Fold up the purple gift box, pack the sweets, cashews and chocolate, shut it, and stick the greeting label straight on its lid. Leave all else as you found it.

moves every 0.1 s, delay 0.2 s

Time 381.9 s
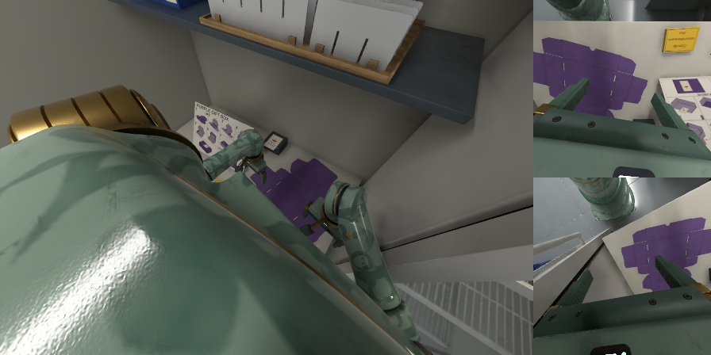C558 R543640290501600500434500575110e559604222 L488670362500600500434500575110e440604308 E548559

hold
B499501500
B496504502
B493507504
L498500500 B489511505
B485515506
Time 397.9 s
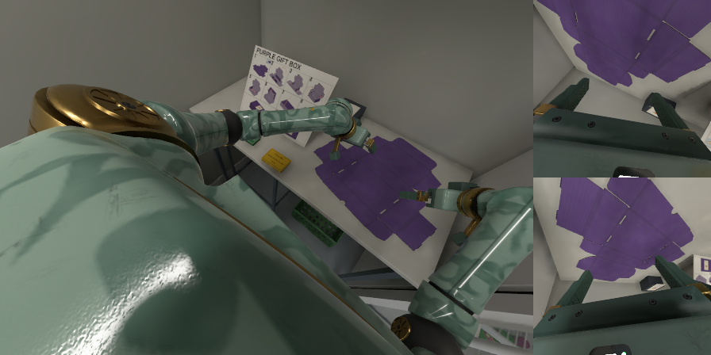C558 R615616306509587549402500517110e565599229 L581617358565573521441531575110e473584342 E548559

R500513500e502520503 L499513500e501524500
R499506499e502514503 L499506500e501517499
Re502505501 Le501508499
hold
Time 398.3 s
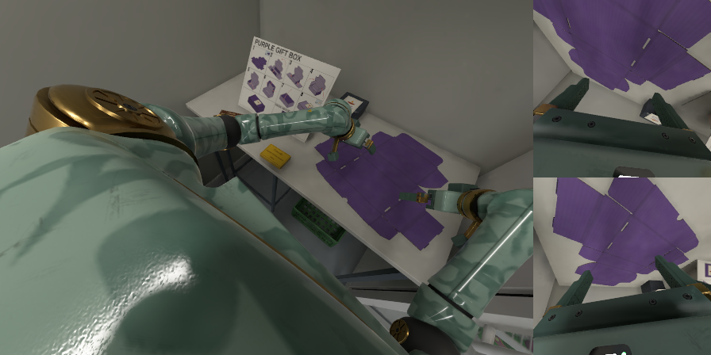C558 R613615304509587549402500517110e564598229 L580615357565573521441531575110e472585340 E548559

hold
hold
hold
R500500500 E490498
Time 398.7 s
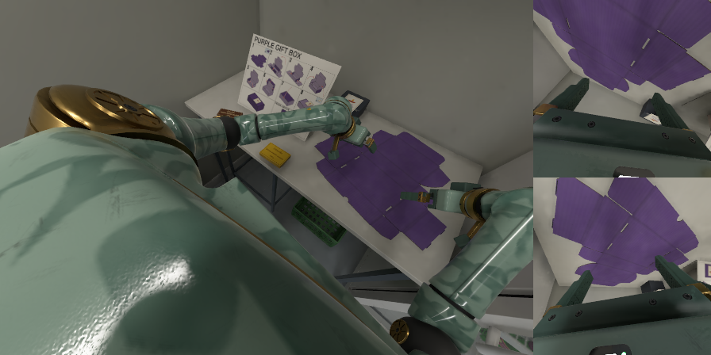C558 R613614304509586549401500517110e564598229 L580615357565573521441531575110e472585340 E548559

E466494
E432489
E401484
E381481
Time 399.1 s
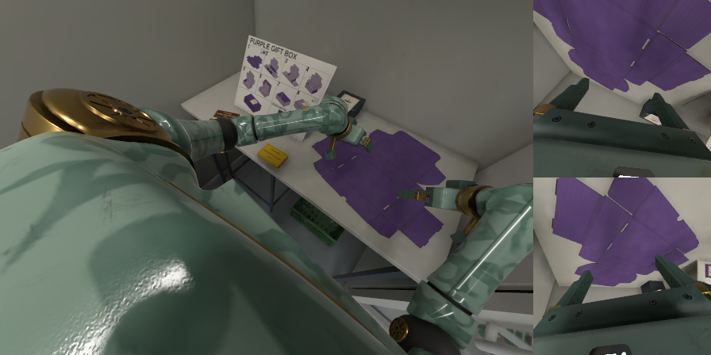C558 R608614312505586550401500510110e565598233 L571615362563573526436531570110e465585337 E544558

E379481
E395483
E427488
hold
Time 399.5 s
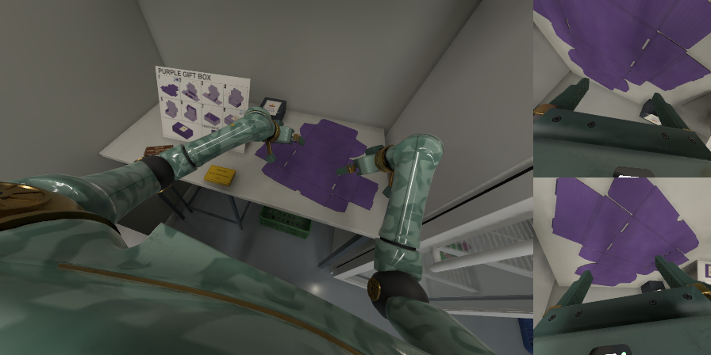C554 R567615348484586548405500468110e560599259 L512616379547573550413531538110e426586313 E520554

hold
hold
hold
hold
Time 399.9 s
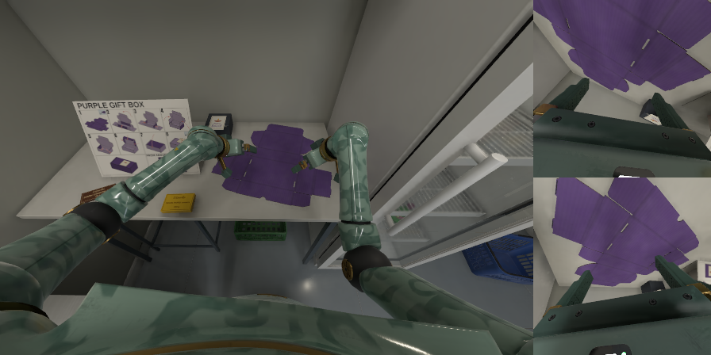C551 R536616361473586542416500446110e552600272 L476617377534573560406531515110e409586291 E505552

hold
R499502501500500500486 L501501501500500500472
R492512511500501500500 L506511510
R484524521500502500486 L512522521500500500460
R480530527500503500500 L514527527500500500471
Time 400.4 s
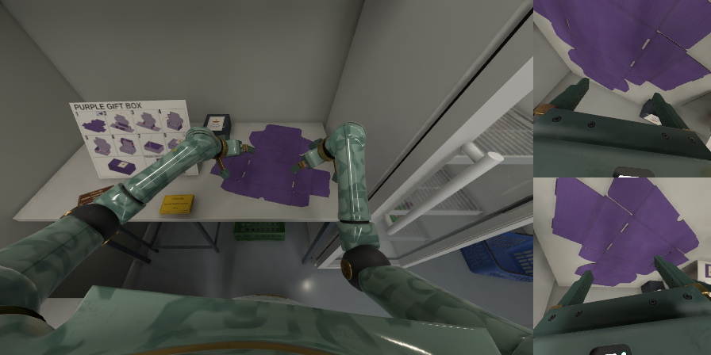C551 R536616361473586542416500446096e552600272 L475617377533573560406531515105e409587291 E505552

R480531527500503500486 L514527527500500500460
R479530526500503500500 L513527525
R480530526501503500488 L514527525501500500475
R481530525501502500500 L513527525
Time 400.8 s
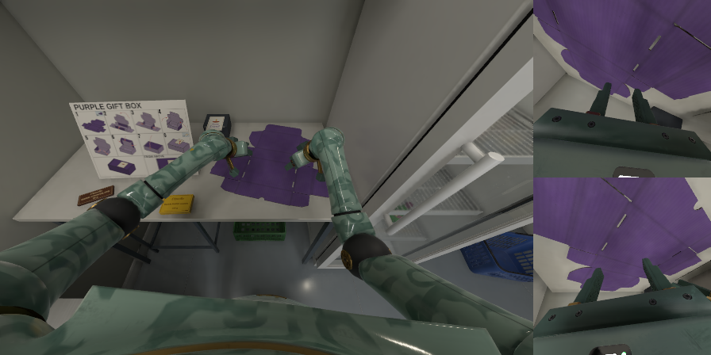C551 R528628371474587542414500449068e552596278 L481628387533573559406531515025e420587295 E505552

R483529522500502500500 L511527521
R490526513 L507524513
R495522505 L503521505
R499518501501500500500 L500516501
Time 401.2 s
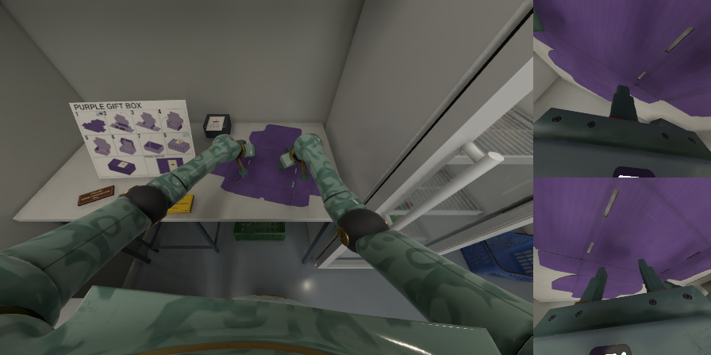C551 R520642383476587543412500452056e548582290 L487641398534573560406531515000e438583302 E505552

R500513498 L500512497
R498510487499498499500 L498507486498500501500
R496510475497497499500 L495507473496500501500
R495510467496496498500 L493507464495500501500
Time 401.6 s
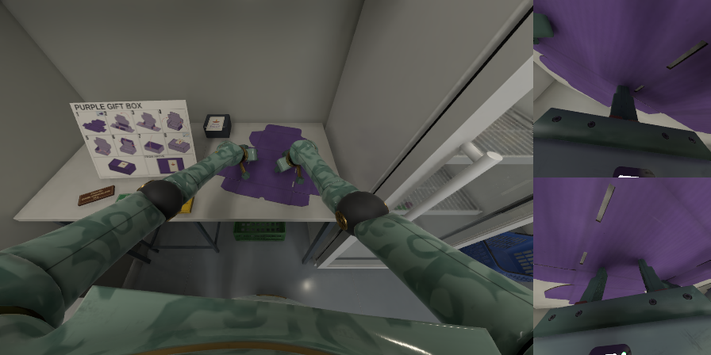C551 R519647384476586544412501452056e548582291 L487646399534572560406531515000e440584302 E505552

R494510465496496498500 L492507461494500501500
R495510466495496498500 L493507462493500501500e472513481
R495510467495496498500 L493507463493500501500
R495510468494496497500 L494507464494500500500
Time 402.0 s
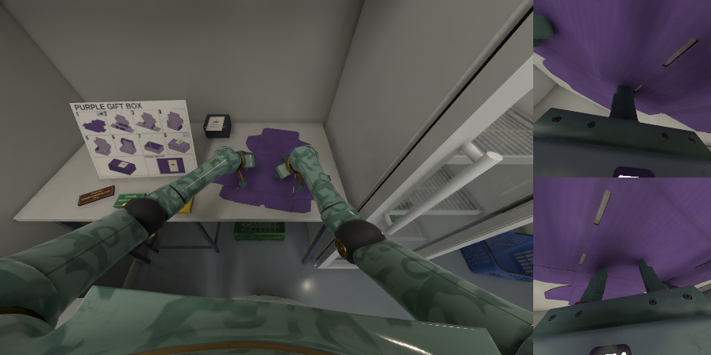C551 R517647373475588541415500447055e548595279 L484646386532575558406531513000e427592294 E505552

R495510468493496496500 L494507465494500500500
R495510469492496495500 L494507466493501501500
R496510470492496495500 L495507467494501501500
R496510472492497494500e499506490 L495507468494500501500
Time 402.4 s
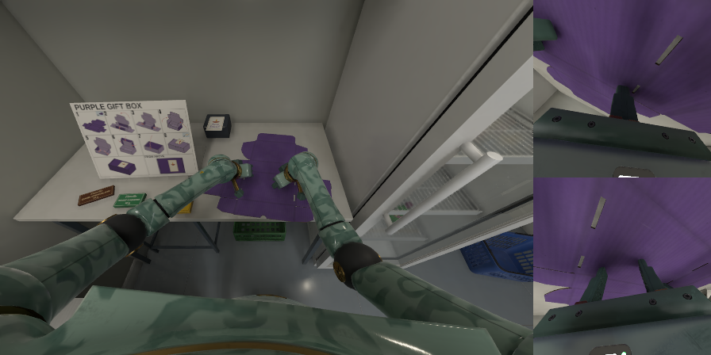C551 R515648361476591534418500442056e546600271 L482646372532578553406531511000e418595286 E505552

R496510471492497494500e504506492 L495507467494500501500
R496510470492496495500e506506492 L495507466494501501500
R496510472493496495500e505505493 L495507468494501500500
R498509481495498496500e503503495 L497507479
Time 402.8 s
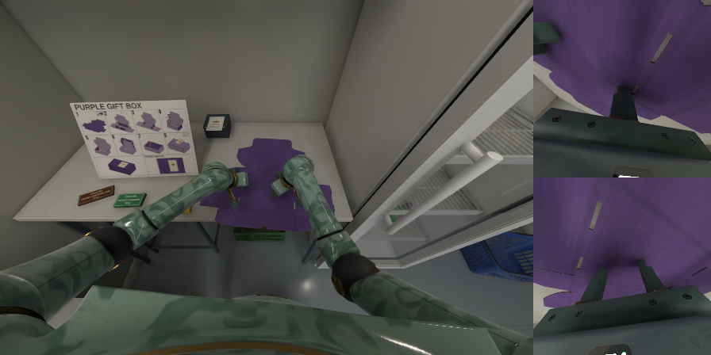C551 R513648351480594526421501439055e546602268 L480646362531581550405531510000e413597282 E505552

R500509490e501501498 L499507490
Re501501499 L500506496497500501500
hold
L500505497
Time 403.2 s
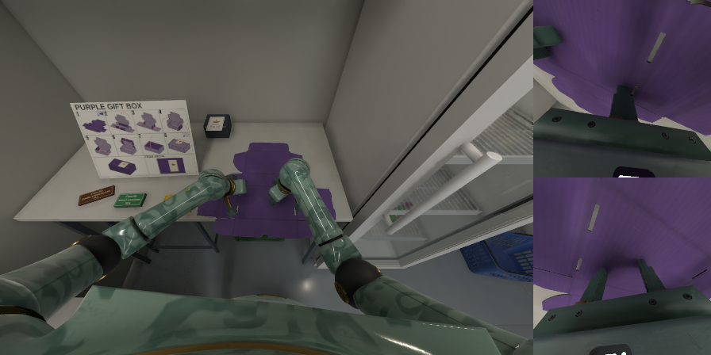C551 R512648345484596521423501436055e548603266 L479647354532583546405531509000e410597278 E505552

R500507497 L500503497
R500501497 L500497497
R501494495498499499500 L500490495
R502492487497497498500e502502497 L500490484498499500500
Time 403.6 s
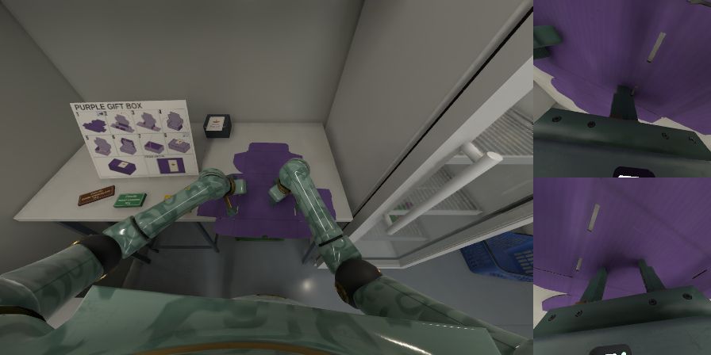C551 R512648344484597520423501436056e547603266 L479647353531584545405531509000e409597278 E505552

R503494479496494497500e507504495 L501496472497499500500
R504499477496493496500e506505493 L502502470497499500500
R503501482496494497500 L502504477498499500500
R502504491 L500505487
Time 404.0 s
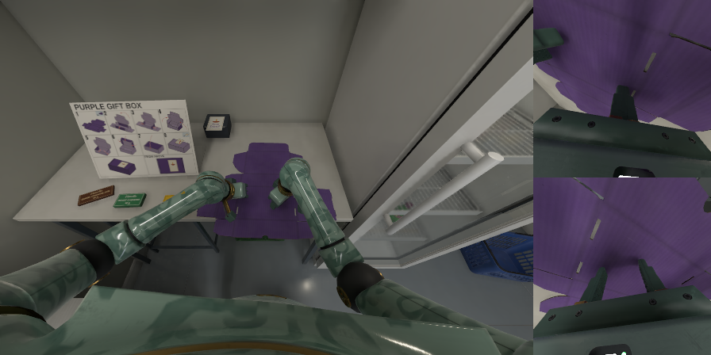C551 R513646337487598514428500431056e549605264 L479644344531585543405531506000e406598274 E505552

R501506497 L500506496
R501509499 L500508499
R500511498500500499500 L500509498
R496508490498501498500 L496507491498500500500
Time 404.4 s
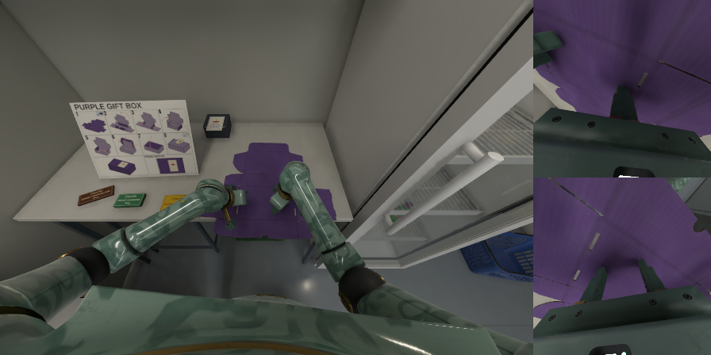C551 R514648334488599512430500429055e550605262 L479647341530585542405531506000e406599272 E505552

R491508481495501496500e496503493 L492507482496501501500
R489509475496501496500e500504492 L489507477496502501500
R490508476497501498500e500505490 L490507478
R494508486498501499500 L494508486
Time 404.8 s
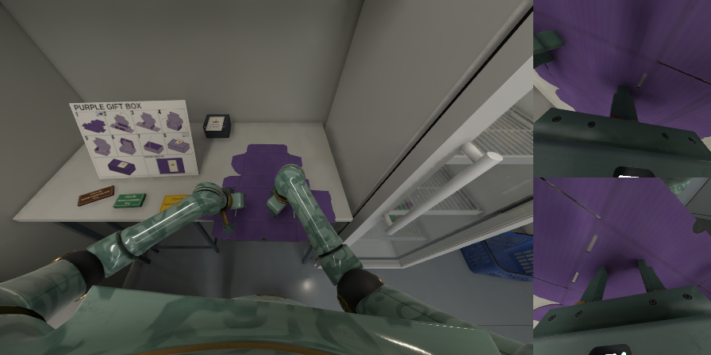C551 R511648329492599509429501430055e548606261 L477647336531586541405531506000e402598269 E505552

R498508495 L498507495
R500508499
hold
R500508499 L499506499
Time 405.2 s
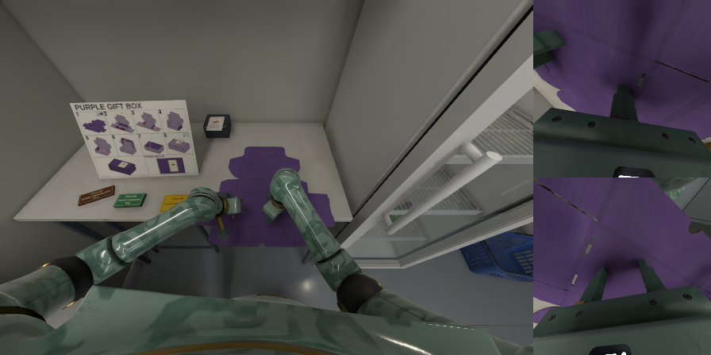C551 R510649327493599508429501430056e548607260 L475647333531586540405531506000e401598267 E505552

hold
L499505499
L498497500
L494488503
L483484514498500498500
L472486526498499495500
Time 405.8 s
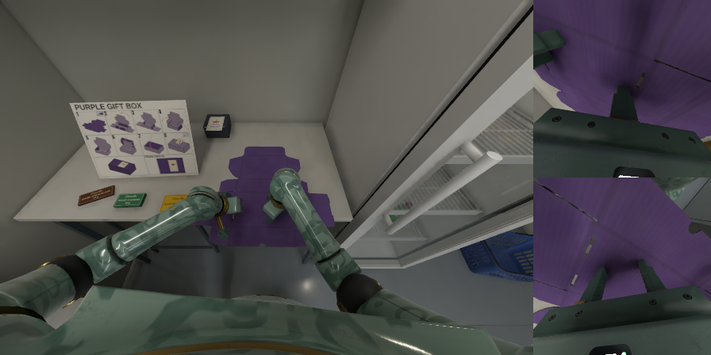C551 R510648326493599508429501430056e548606260 L474645334531587539405531506000e400597268 E505552

L464490534498499494500
R500508499500500500500 L459492538498499494500
R500508500505500500500 L458492539499499494500
R500508500510500500500 L461495538500499492500
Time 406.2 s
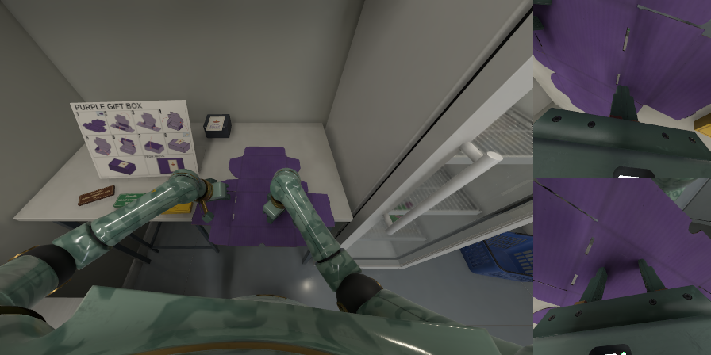C551 R510649326493599508429501430056e548606260 L463641345536585537407537504000e394591271 E505552

R500508500511500501500 L476509537505502486500
R500509500511500500500 L490522537511505481500
R500509500512500500500 L497521525510504486500
R500509501512500500500 L500510510
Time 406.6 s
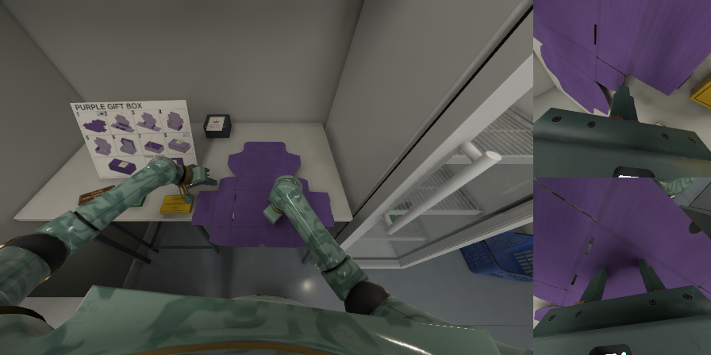C551 R510648327493597523429512431056e553609255 L450643363554574540417555510000e393588275 E505552

R500509501508500500500 L507504502502500499500
R500510501 L513505500
R500510501496500500500 L512505499498500501500
R500511501492500500500 L507502498495500502500
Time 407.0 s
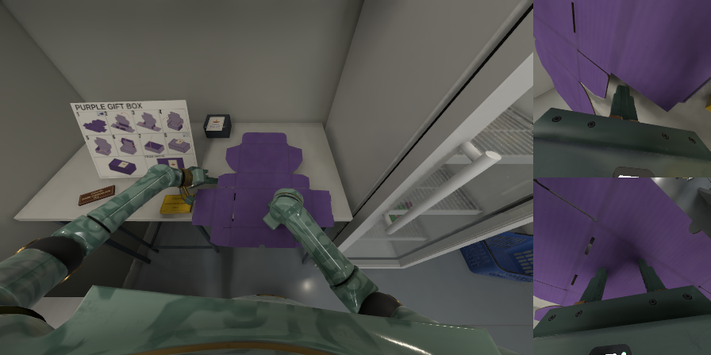C551 R510648327493593535429520433056e557611252 L452646365558568544420559514000e396591275 E505552

R500511501490500500500 L504497498493500503500
R500511501489500500500 L505493498492499504500
R500511500489500500500 L510489497492499506500
R500511500490500500500 L515487497493500508500
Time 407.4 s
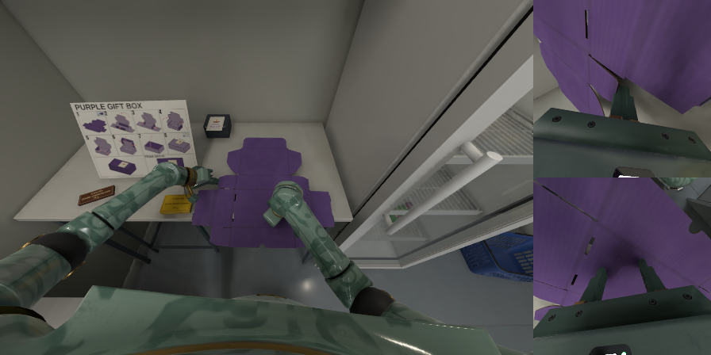C551 R510648326493597522429510431056e553609255 L454645364555575538418556508000e397589278 E505552

R500511500492500500500 L518487497494500511500
R500511499493500500500 L520487496495500513500
L524487497496500515500
R500510499498500500500 L528487499498500516500
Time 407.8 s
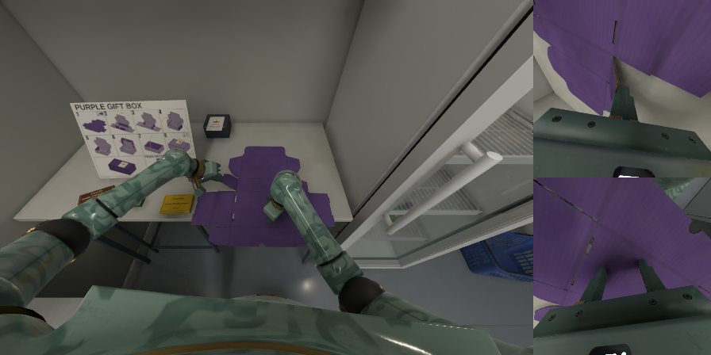C551 R510649327493599509429501430056e548607259 L461639362542585531410544503000e399586284 E505552

L522491501500500511500
hold
hold
hold
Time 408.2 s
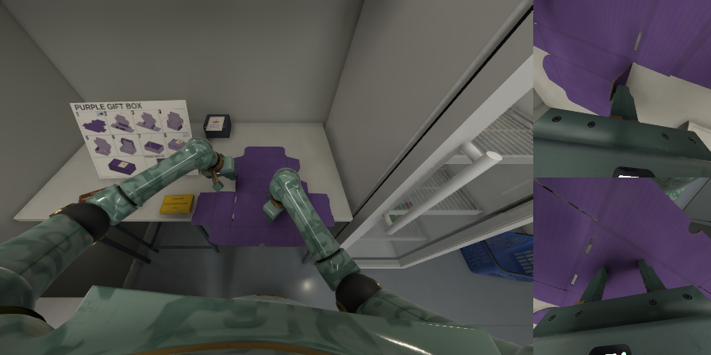C551 R510649327493599508429500430056e547606260 L469635362528591530404529503000e405585291 E505552

hold
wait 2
L501501502
hold
hold
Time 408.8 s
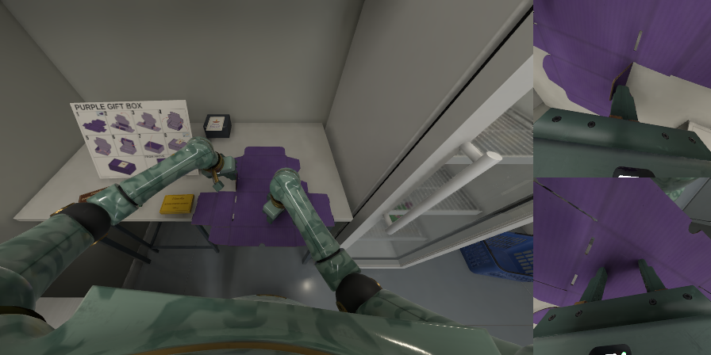C551 R510649327493599508429500430056e547606260 L469635362529591530404529503000e405585291 E505552

hold
L515503501500500504500
L529507500500500508500
L533515500500500507500
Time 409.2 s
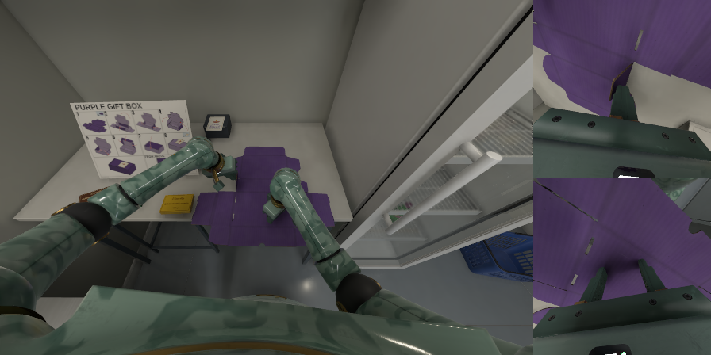C551 R510649327493599508429501430056e548606260 L471636362527591530404527503000e408585292 E505552

L527522500500500504500
L518524500
L512522501
L506513501
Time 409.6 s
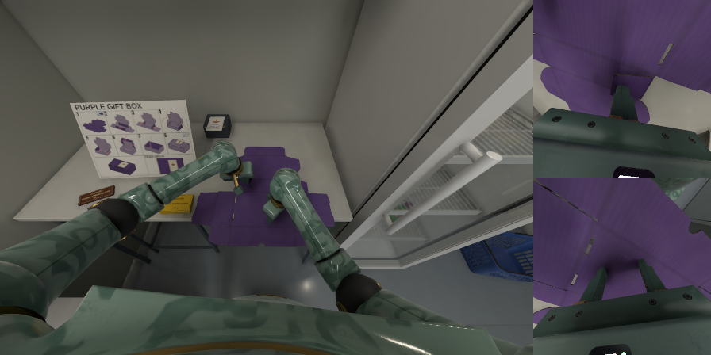C551 R510649327493599508429500430056e547606260 L483644362520593530402520503000e419588295 E505552

L500504500
L489489500
L476474500500500498500
L462473501500500493500
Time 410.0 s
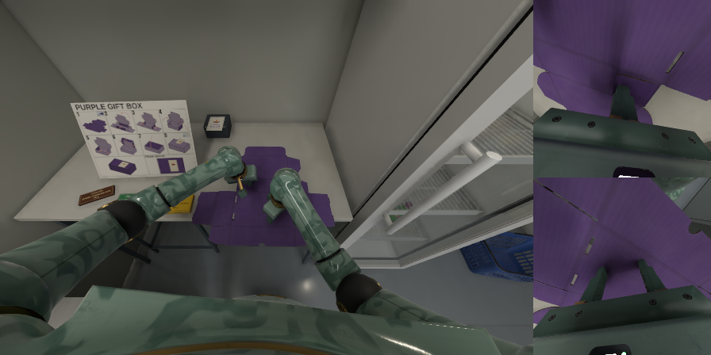C551 R510649327493599508429500430056e547606260 L483645362520593530402521503000e421589295 E505552

L455485499499500489500
L455495492499500488500
R500509499 L461499481500500491500
R501501499 L470496464500500499500
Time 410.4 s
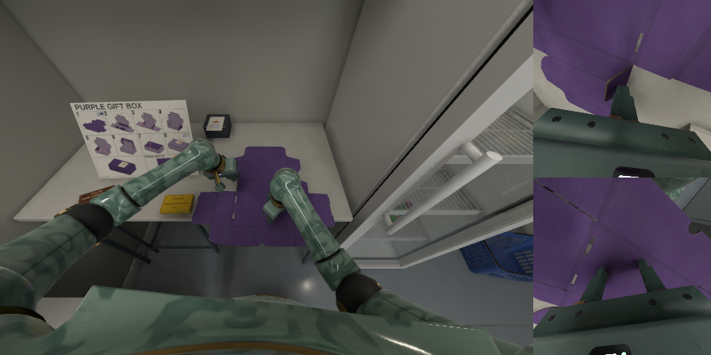C551 R510649327493599508429500430056e547606260 L467637361530590530405531502000e406586291 E505552

R501493501500502501516e504500503 L479492451500500505500
R502490508504513502500e505500502 L492494444503499505500
R504492514508525503517e502501497 L505499442506498502500
R505497516509531504500e502502495 L513504441508498500500
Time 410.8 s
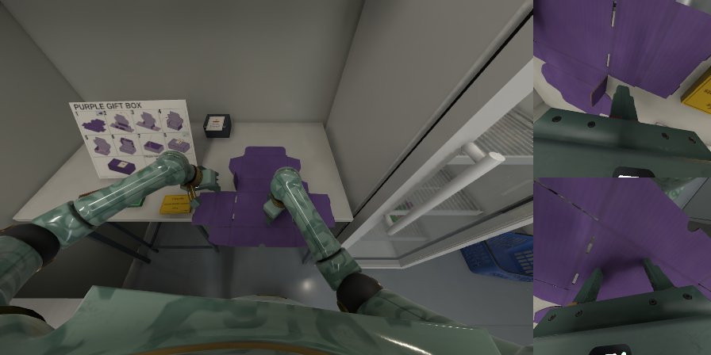C551 R510646328493599510423501436072e548606259 L456634341530590532405531503000e386581274 E505552

R506498518509533504516e508501500 L517506441508498500500
R507499519510533504500e507500501 L519506441507497500500
R506500518510531503505e500500499 L520507443508497500500
R505505513507523503500 L520512448509497500500
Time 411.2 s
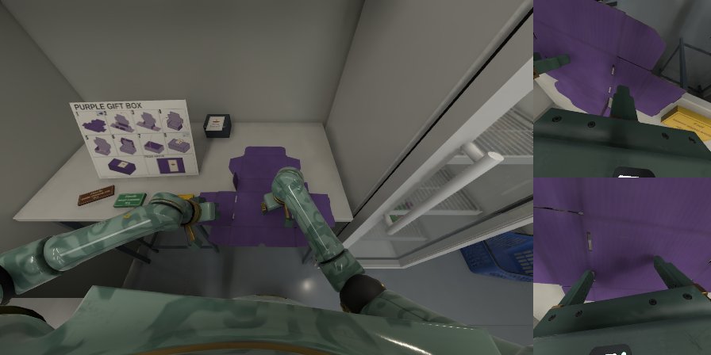C551 R513645334496597524404502473105e550607259 L461636319529586542405531503000e382583263 E505552

R503509508504514502500 L522518455509497500500e516523462
R502512503502506501500 L527529468509497500500e525526467
R500513501 L529536480510497500500e530527473
R500513499 L520525490507499500500e521518484
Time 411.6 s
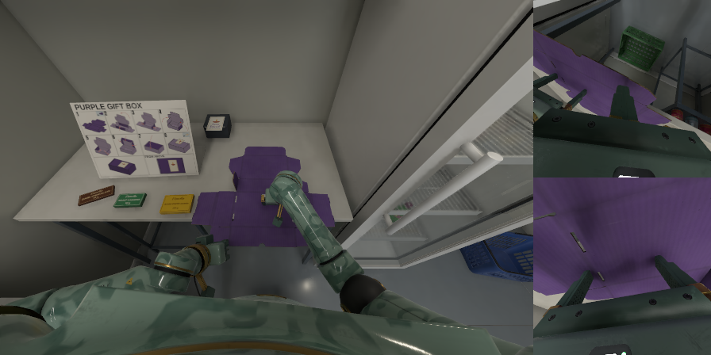C551 R515648340501594533400500503110e550607259 L470643298527580554405531502000e386592246 E505552

hold
hold
hold
L500501502
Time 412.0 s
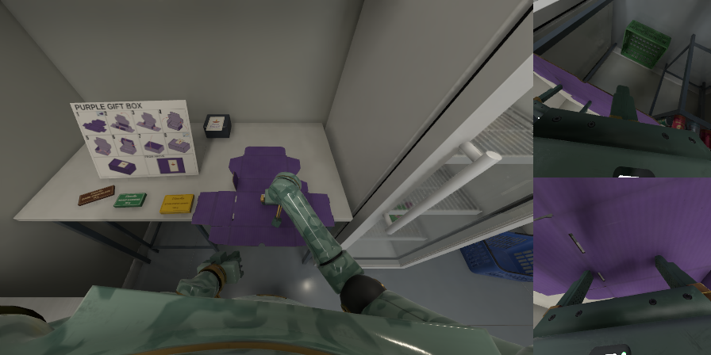C551 R514648340502594535400501503110e550607259 L476651295526575561405531503000e394599239 E505552

hold
L499506507
L499514517
L500508520498501500500
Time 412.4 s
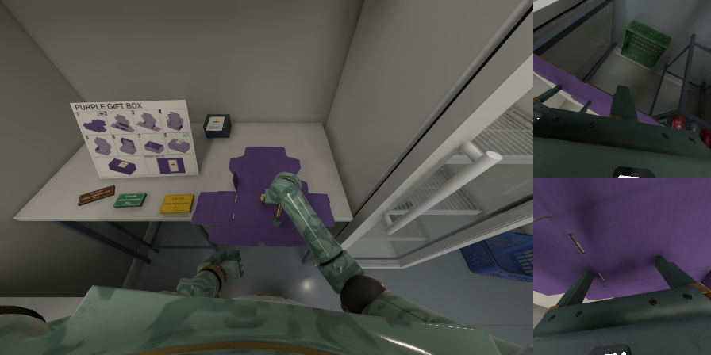C551 R514648340502594535400501503110e550607259 L476651295526575561405531503000e394599239 E505552

L500489514494502500500
L500474511490503500500e495495522
L501469515487504500500e497494530
R500513499 L502470522486504500500e501494536
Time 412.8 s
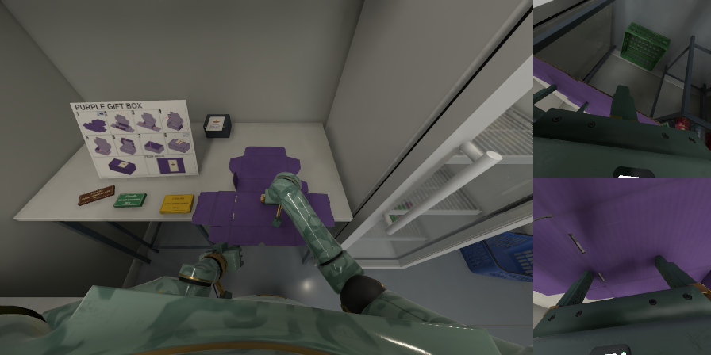C551 R514648340502594535400501504110e550607259 L476651301527578556405531503000e394599244 E505552

L503475527484505501500
L502481530483506502500
L501486533483506503500
L501491534483505504500
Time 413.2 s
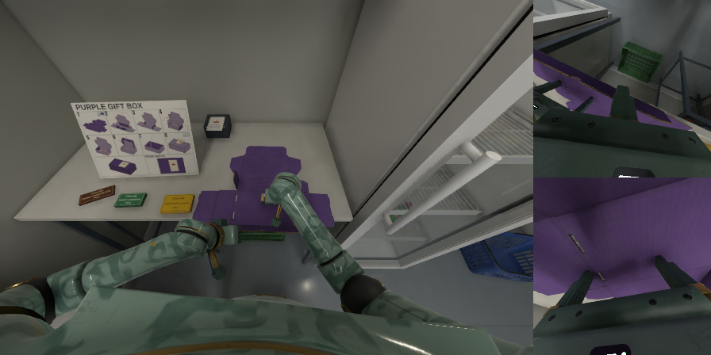C551 R515648341502593536400501505110e550607260 L476639308529589535405530503000e394597258 E505552

L503497535484504505500
L504502534487503505500
L503507530491502504500
L501511523495501503500
